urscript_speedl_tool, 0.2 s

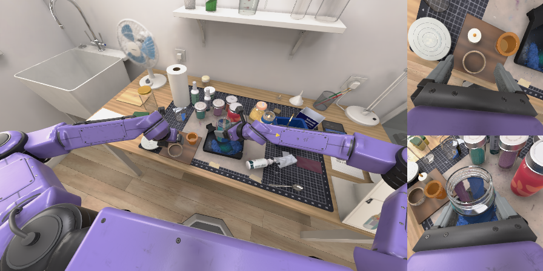R 96 514 421, -49 64 59, 78 3 62, 73. L -146 507 349, 4 93 37, 99 0 -12, 88. Base. Head 12 53. Camera 609, 0 80 60, 100 0 0

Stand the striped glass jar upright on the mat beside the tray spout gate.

speedl(in_tool([0.001, -0.012, -0.023, 0.15, 0.64, -0.17]), a=5) # right
rq_move(83) # right
speedl(in_tool([0.000, 0.000, 0.000, 0.00, 0.00, 0.00]), a=5) # left
rq_move(16) # left
set_base([0.000, 0.000, 0.00])
set_head([0.00, 0.00])
